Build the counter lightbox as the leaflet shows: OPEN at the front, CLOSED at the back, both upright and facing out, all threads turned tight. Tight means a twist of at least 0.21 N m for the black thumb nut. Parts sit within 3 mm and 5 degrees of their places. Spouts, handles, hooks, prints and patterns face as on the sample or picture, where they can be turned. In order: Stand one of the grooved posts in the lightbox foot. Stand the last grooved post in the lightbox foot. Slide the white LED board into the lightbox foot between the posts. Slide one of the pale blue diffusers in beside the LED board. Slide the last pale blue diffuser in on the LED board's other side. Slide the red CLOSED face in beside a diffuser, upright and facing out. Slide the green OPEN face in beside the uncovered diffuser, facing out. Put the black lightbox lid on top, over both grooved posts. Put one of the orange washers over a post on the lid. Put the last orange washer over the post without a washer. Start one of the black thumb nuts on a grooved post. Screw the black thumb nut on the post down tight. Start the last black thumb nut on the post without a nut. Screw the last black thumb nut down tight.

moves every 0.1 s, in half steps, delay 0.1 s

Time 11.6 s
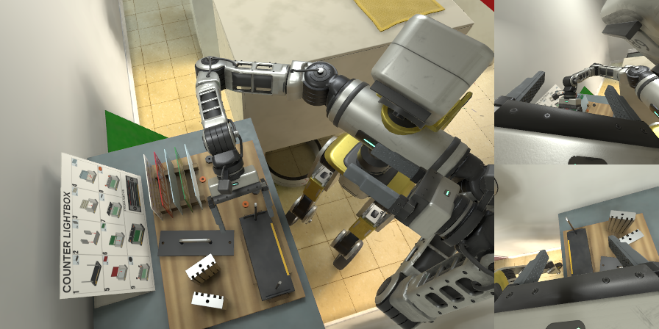C562 R496683303524574437405507471110e472665406 L543609308428506569561553559110e577677261

R468508493508518506500e501466498
R467506495506518507500e501466503
R468506498504518506500e503470499
R470504500504516506500e503472503
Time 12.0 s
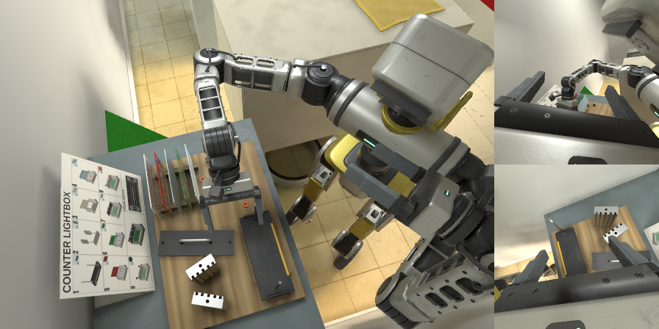C562 R489685302512578438401504485110e472657406 L543609308428506569561553559110e577677261

R474502500505514504500e502476501
R478502501503512503500e502484501
R480502500501510503500e502488501
R484500502501506503500e502486505
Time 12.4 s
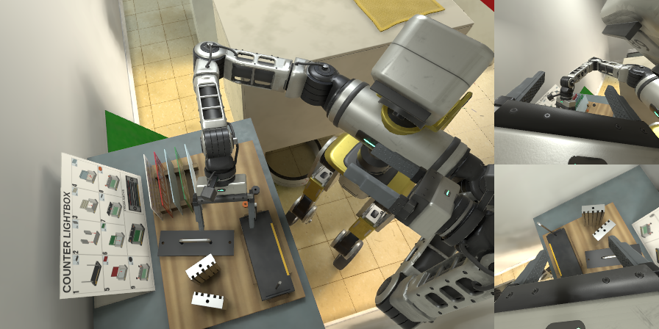C562 R484685302504579439400501495110e472652406 L543609308428506569561553559110e577677261

R488500502501504503500
hold
hold
R500500500
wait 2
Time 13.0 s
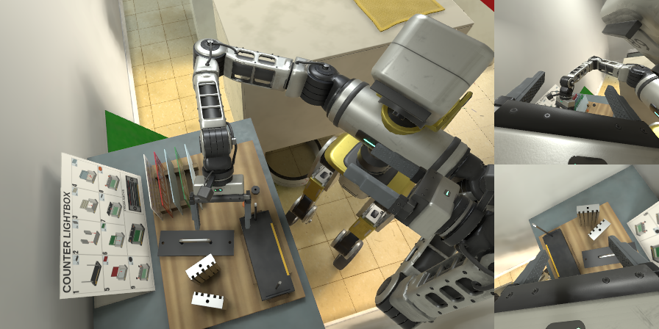C562 R482685302501580440400500497110e472650406 L543609308428506569561553559110e577677261

R492510494
R482522486500498500500
R470542474502488501500
R462556467502476501500
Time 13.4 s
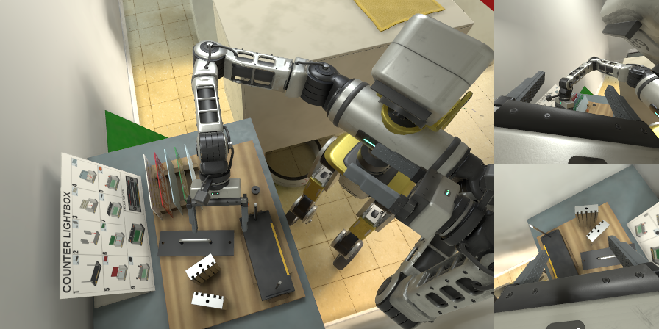C562 R480688300502580440400500496110e472651405 L543609308428506569561553559110e577677261

R457562462502466501500
R458560465502462501500
R462560467502460501500
R461560468502460501500
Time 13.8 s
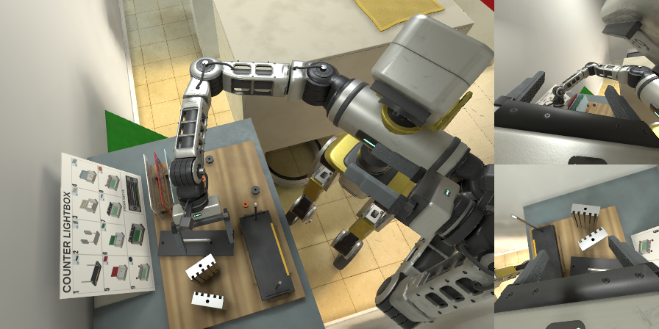C562 R471701293517581444404500471110e470657397 L543609308428506569561553559110e577677261

R465558470501462503500
R469556476503466503500
R480542485501476503500
R490528493499486502500
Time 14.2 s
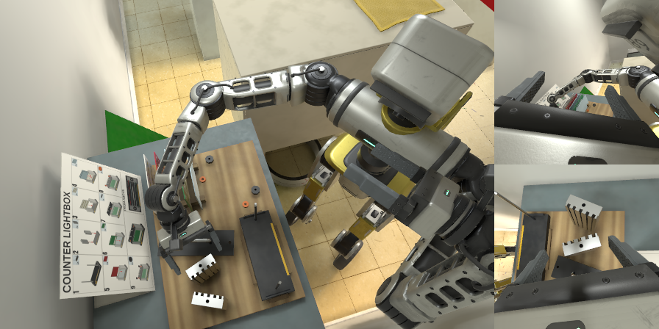C562 R464714287530582452415501447110e471664383 L543609308428506569561553559110e577677261

R494514498499494502500
hold
hold
R500498500500500500500
hold
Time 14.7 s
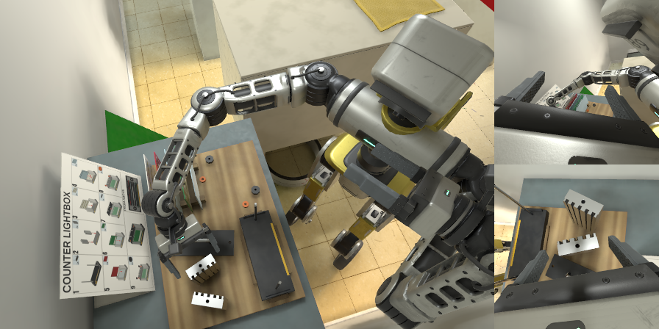C562 R463716286532582453417500444110e472667379 L543609308428506569561553559110e577677261

R500500500
R501508498
R502518494
R507534490
R510548487
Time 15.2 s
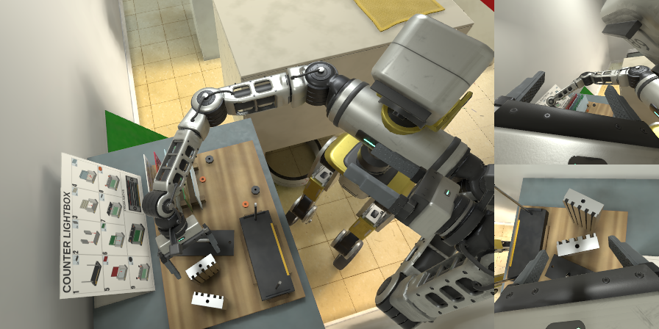C562 R464719286532582453417500443110e472668378 L543609308428506569561553559110e577677261

R511554485
R510552487
R507538490
R502522494
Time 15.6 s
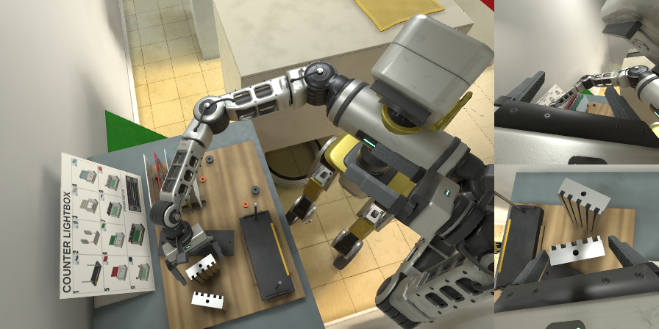C562 R466730283532582453418500443110e473673375 L543609308428506569561553559110e577677261

R502506496
hold
R500500500
R499500502500500500460
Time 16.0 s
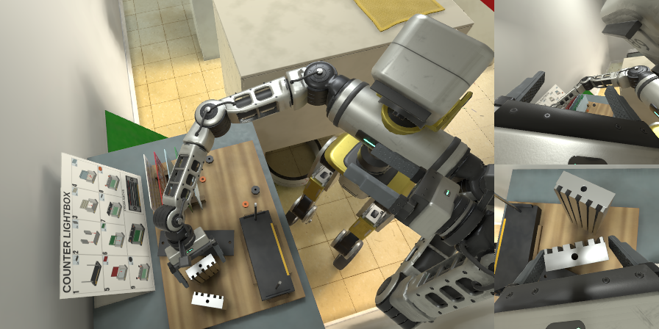C562 R466731282532582453418500443110e474674374 L543609308428506569561553559110e577677261

R500500500500500500460
R500500500500500500460
R500500500502500501460
R500500500500500500490
